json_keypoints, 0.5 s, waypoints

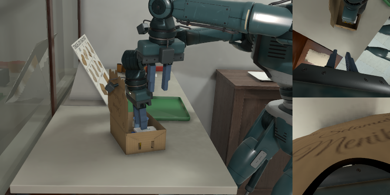R 542 -30 78, -14 0 -99, 5 -100 -1, 42. L 550 136 247, -3 -14 -99, -100 -7 4, 27. Base. Camera 839 919 471, -30 -91 -29, -95 30 4
{"right": {"points": [558.8, -29.8, 197.0, 540.5, 1.4, 78.4, 543.9, -60.8, 77.9]}, "left": {"points": [553.6, 153.1, 365.7, 526.7, 134.3, 247.9, 574.0, 137.5, 246.1]}, "base": [0.0, 0.0, 0.000]}

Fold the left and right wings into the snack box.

{"right": {"points": [532.7, -45.5, 252.9, 532.0, -15.9, 132.5, 503.0, -71.0, 135.3]}, "left": {"points": [570.9, 124.1, 379.3, 544.3, 105.6, 261.3, 591.6, 108.7, 259.7]}, "base": [0.1, -0.2, 0.000]}
